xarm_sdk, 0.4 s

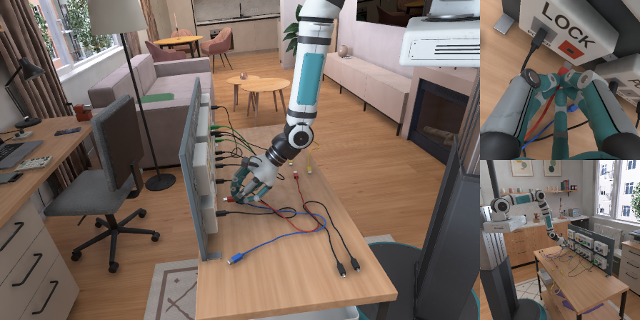R 524 431 902, 60 38 -71, 32 -92 -22, 9, tips 0 -13 146, 11 -4 145, 7 10 146, -7 11 146, -12 -6 146. Base. Camera 145 1029 1410, 45 -75 -48, -88 -47 -9
arm.set_servo_cartesian([524.5, 430.9, 902.3, -162.6, -42.2, 7.0])
arm.set_gripper_position(49)
arm.move_thumb(0.0, -12.6, 145.8)
arm.move_index(10.6, -3.7, 145.3)
arm.move_middle(7.0, 9.6, 145.6)
arm.move_ring(-6.6, 11.4, 146.4)
arm.move_little(-12.1, -5.6, 146.4)
base.move(0.0, 0.0, 0.0)

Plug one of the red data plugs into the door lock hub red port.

arm.set_servo_cartesian([527.2, 437.2, 904.5, -162.0, -43.1, 7.2])
arm.set_gripper_position(0)
arm.move_thumb(0.0, -11.5, 145.4)
arm.move_index(8.7, -3.1, 144.1)
arm.move_middle(5.4, 7.5, 144.4)
arm.move_ring(-5.1, 6.8, 144.2)
arm.move_little(-9.1, -2.7, 144.5)
base.move(0.1, -0.1, 0.0)
